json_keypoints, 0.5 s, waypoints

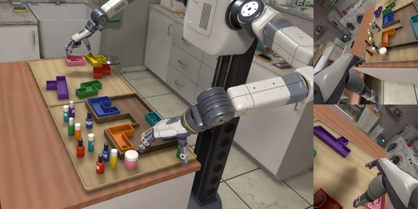R 460 -553 112, 1 0 -100, 100 -6 1, 96, tips 15 -13 123, 24 104 125, 6 107 125, -10 40 66, -22 39 59. L 479 420 198, 0 0 -100, -57 82 0, 96, tips 15 12 123, 21 -106 124, 4 -106 125, -13 -107 122, -28 -104 102. Base. Camera 854 953 715, -45 -74 -49, -88 46 12
{"right": {"points": [459.1, -553.4, 231.5, 402.6, -549.5, 110.9, 518.3, -557.0, 112.2], "thumb": [15.3, -12.6, 122.6], "index": [23.5, 104.1, 124.9], "middle": [6.5, 106.7, 125.0], "ring": [-10.0, 40.2, 65.8], "little": [-21.7, 39.0, 59.3]}, "left": {"points": [479.0, 419.8, 318.3, 446.0, 467.2, 198.2, 512.2, 372.0, 198.5], "thumb": [15.1, 12.0, 123.1], "index": [21.1, -105.7, 124.2], "middle": [4.0, -106.2, 125.3], "ring": [-12.5, -106.9, 121.5], "little": [-28.1, -104.4, 102.2]}, "base": [0.0, 0.0, 0.000]}

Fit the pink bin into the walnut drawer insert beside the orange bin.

{"right": {"points": [454.9, -663.8, 213.9, 398.2, -659.1, 93.3, 513.9, -668.1, 94.4], "thumb": [15.3, -12.7, 122.6], "index": [23.6, 106.0, 124.6], "middle": [6.4, 106.9, 125.2], "ring": [-10.0, 40.2, 65.9], "little": [-20.7, 38.9, 58.6]}, "left": {"points": [478.8, 419.9, 318.3, 445.7, 467.4, 198.2, 512.0, 372.2, 198.4]}}
